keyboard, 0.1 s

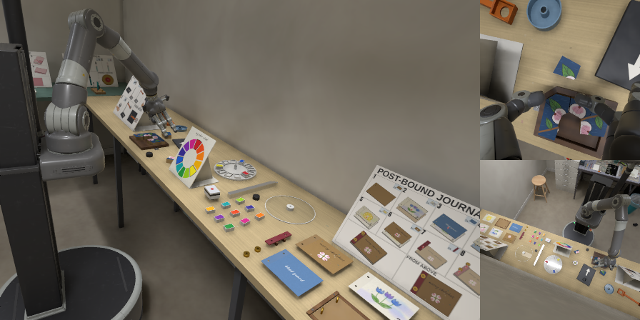R -405 544 1629, 10 94 33, 74 15 -66, 51, tips 0 -38 160, 30 125 157, 0 36 162, -30 124 157. Base. Camera 625, 5 40 92, 99 -12 0

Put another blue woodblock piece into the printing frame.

> d2 r1 w2 k1 q5 l2
